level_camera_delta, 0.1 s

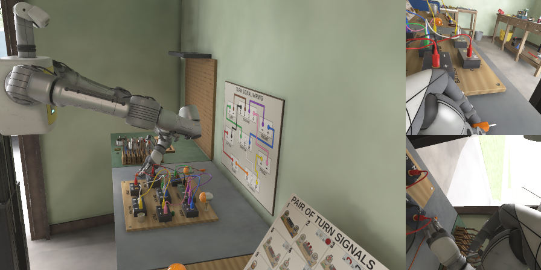R -147 448 1499, 5 71 70, -100 0 7, 21, tips 14 25 134, 17 77 135, 7 47 80, -11 43 71. L -309 664 1589, -65 74 -18, -27 0 96, 0, tips 16 -37 135, 17 -60 136, 7 -47 78, -11 -44 70. Base. Camera 680, 1 27 96, 100 -3 0

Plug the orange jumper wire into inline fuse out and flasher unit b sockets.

R500500500500500500501t500500500i500500500m500500500r500500500 L502488501500500500499t502480493i503518493m500500497r500500497 B500500500
